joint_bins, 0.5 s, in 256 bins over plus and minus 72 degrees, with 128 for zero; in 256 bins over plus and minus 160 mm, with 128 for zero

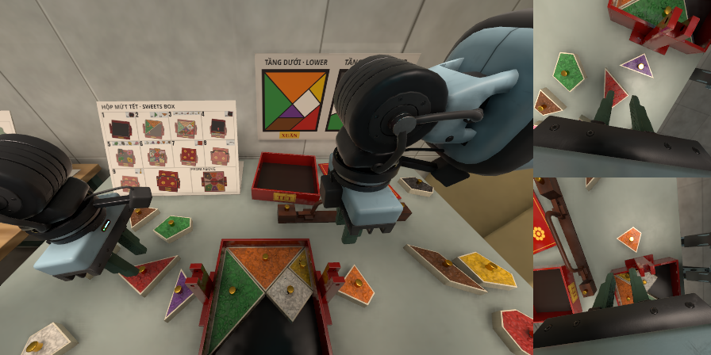R joints 148 33 -96 121 -68 94 -3, 389 -134 185, 0 -14 -99, -100 0 0, 25. L joints 140 66 -98 137 -78 84 -11, 364 244 120, 2 -11 -99, -99 -14 -1, 29. Torso joints 341. Base. Head 0 42. Camera 220 0 449, 75 0 -66, 0 -100 0

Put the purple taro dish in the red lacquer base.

125 172 132 138 123 134 90 66 119 113 124 135 116 114 139 66 129 128 128 128 128 128
